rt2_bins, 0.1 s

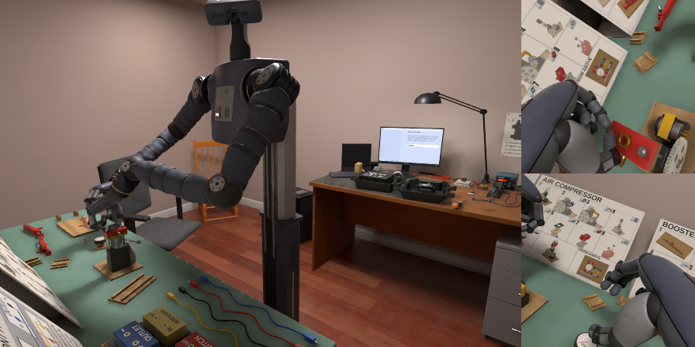R 497 -281 983, 29 51 -81, 83 29 48, 46, tips 15 16 124, 24 77 126, 7 77 126, -10 40 66, -21 39 60. L 516 -49 989, 1 1 -100, -92 40 0, 0, tips 18 -34 106, 19 -55 108, 7 -44 72, -10 -40 64, -21 -39 58. Base. Camera 637 977 1383, -54 -81 -23, -83 56 -2

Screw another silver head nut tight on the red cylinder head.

0 128 128 128 128 128 128 132 128 128 128 128 128 128 128 128 128 128 128 128 128 128 128 128 128 128 129 129 90 255 128 128 128 128 129 127 128 128 127 128 128 127 128 128 127 128 128 128
